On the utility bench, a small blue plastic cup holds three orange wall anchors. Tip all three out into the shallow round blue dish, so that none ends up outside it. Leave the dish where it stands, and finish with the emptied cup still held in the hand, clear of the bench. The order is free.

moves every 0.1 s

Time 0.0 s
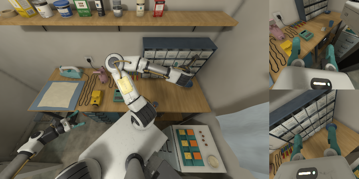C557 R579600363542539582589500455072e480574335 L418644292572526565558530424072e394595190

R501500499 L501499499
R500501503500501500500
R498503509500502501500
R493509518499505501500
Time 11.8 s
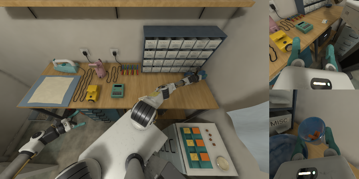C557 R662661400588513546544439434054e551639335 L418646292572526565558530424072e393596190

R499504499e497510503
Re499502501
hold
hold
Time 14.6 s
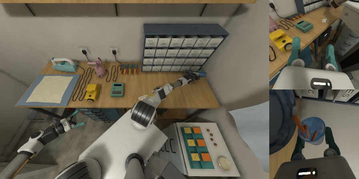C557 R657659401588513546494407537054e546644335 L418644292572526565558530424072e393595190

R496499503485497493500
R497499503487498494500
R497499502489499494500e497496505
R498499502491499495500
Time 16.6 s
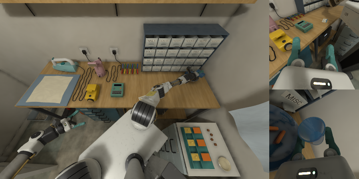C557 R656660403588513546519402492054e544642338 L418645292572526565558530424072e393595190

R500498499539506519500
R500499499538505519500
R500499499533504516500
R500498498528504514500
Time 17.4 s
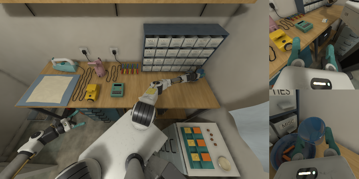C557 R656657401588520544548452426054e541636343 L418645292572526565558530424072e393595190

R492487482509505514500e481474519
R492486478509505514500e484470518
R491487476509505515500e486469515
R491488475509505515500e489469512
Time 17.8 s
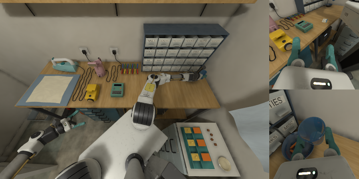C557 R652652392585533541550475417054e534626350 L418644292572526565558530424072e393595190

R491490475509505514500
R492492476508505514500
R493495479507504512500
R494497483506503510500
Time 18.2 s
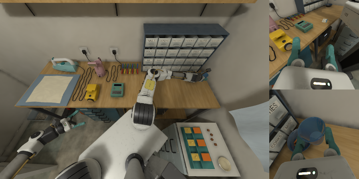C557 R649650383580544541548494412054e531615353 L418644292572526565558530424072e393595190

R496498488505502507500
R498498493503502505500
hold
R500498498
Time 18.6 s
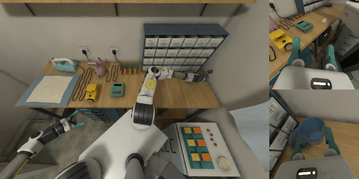C557 R648649381578547541546500411054e531611353 L418644292572526565558530424072e393595190

hold
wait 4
R501499498
hold
hold
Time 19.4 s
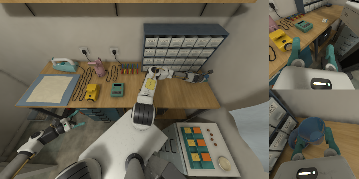C557 R648649381578547541546500411054e531611353 L418644292572526565558530424072e393595190

hold
hold
hold
hold
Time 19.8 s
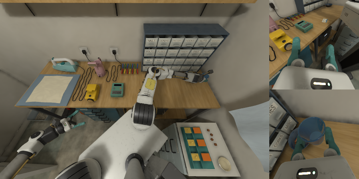C557 R648649381578547541546500411054e531611353 L418644292572526565558530424072e393595190

hold
hold
hold
hold
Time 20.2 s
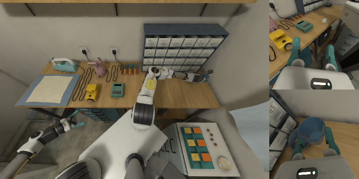C557 R648649381578547541546500411054e531611353 L418644292572526565558530424072e393595190

done
